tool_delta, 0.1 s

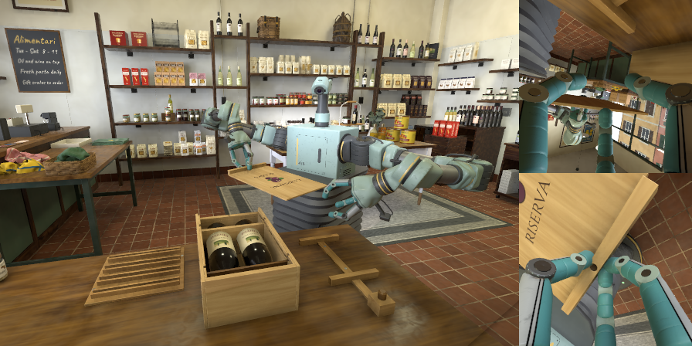R -54 273 1060, 26 91 -32, -57 41 71, 6, tips 0 -22 146, 4 3 146, -5 3 145. L 221 309 767, -62 57 53, -18 56 -81, 50, tips 0 33 146, 29 -16 147, -28 -16 147. Base. Camera 1282, 0 27 96, 100 0 0

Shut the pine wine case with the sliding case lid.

R512533468500508518525t500530482i467481467m532482469 L500500500500500500501t500500500i500500500m500500500 B500500500
